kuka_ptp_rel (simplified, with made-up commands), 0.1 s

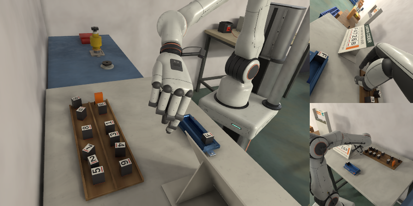R joints 12 0 117 44 55 -122, 598 43 951, 27 4 -96, 55 82 18, 14, tips 21 41 176, 21 92 178, 9 61 104, -14 56 92, -31 57 83. Torso joints 393. Base. Camera 966 332 1316, -61 -58 -54, -72 69 7

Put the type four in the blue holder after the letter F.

PTP_REL {A1 -0.29, A2 3.27, A3 -4.85, A4 -4.81, A5 -0.20, A6 6.28}
GRIP(14.8)
SET_ring({ring_x 0.0, ring_y 0.5, ring_z 1.1})
SET_little({little_x 0.2, little_y -1.0, little_z 1.0})
